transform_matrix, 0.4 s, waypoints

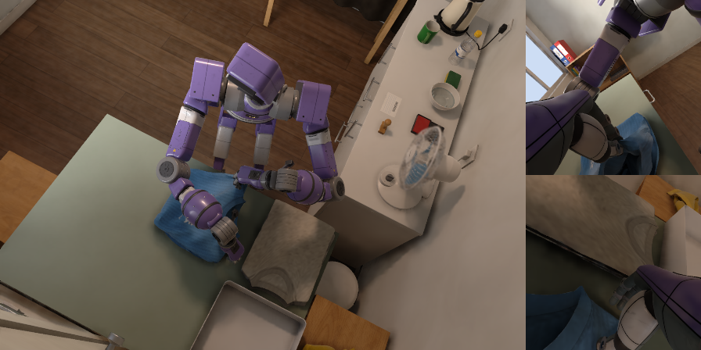R 553 -23 855, -19 -33 -92, 46 80 -38, 50, tips 15 14 124, 21 79 126, 4 79 125, -12 80 122. L 346 -8 1012, -4 -17 -98, 24 96 -17, 0, tips 16 -40 125, 21 -51 126, 5 -51 126, -13 -47 122. Base. Camera 948 -108 2426, -41 11 -91, -10 98 16
right matrix: -0.868 0.458 -0.192 0.553 0.497 0.803 -0.329 -0.023 0.003 -0.381 -0.925 0.855; gripper: 0.050; thumb: 0.015 0.014 0.124; index: 0.021 0.079 0.126; middle: 0.004 0.079 0.125; ring: -0.012 0.080 0.122
left matrix: -0.971 0.236 -0.041 0.346 0.240 0.956 -0.170 -0.008 0.000 -0.175 -0.985 1.012; gripper: 0.000; thumb: 0.016 -0.040 0.125; index: 0.021 -0.051 0.126; middle: 0.005 -0.051 0.126; ring: -0.013 -0.047 0.122
base: 0.000 0.000 0.000

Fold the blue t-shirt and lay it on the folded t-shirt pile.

right matrix: -0.873 0.451 -0.185 0.551 0.487 0.809 -0.329 -0.024 0.001 -0.378 -0.926 0.840; middle: 0.004 0.080 0.125
left matrix: -0.971 0.236 -0.041 0.346 0.240 0.956 -0.169 -0.007 0.000 -0.174 -0.985 1.013; thumb: 0.020 -0.076 0.105; index: 0.019 -0.028 0.114; middle: 0.005 -0.040 0.119; ring: -0.013 -0.048 0.121
